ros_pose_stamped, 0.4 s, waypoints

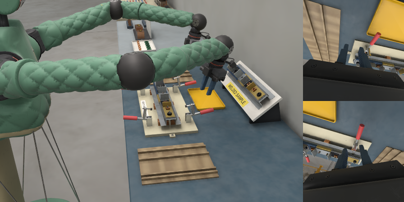R 884 -125 163, -26 12 -96, 42 -88 -22, 33. L 900 295 162, -24 0 -97, 0 -100 0, 29. Base. Camera 519 -1413 748, 9 90 -43, 99 -11 -4
right_pose: {position: {x: 0.8838, y: -0.1248, z: 0.1627}, orientation: {x: -0.962, y: -0.229, z: 0.116, w: 0.089}}
right_gripper: {position: 0.0331}
left_pose: {position: {x: 0.8998, y: 0.2950, z: 0.1621}, orientation: {x: 0.993, y: 0.000, z: -0.120, w: 0.001}}
left_gripper: {position: 0.0294}
base: {forward: 0.0000, left: 0.0000, turn_left: 0.000}

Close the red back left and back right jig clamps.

right_pose: {position: {x: 0.9057, y: -0.1294, z: 0.0911}, orientation: {x: -0.983, y: -0.023, z: 0.181, w: 0.011}}
left_pose: {position: {x: 0.9101, y: 0.2123, z: 0.1279}, orientation: {x: 0.986, y: 0.000, z: -0.168, w: 0.001}}
left_gripper: {position: 0.0324}
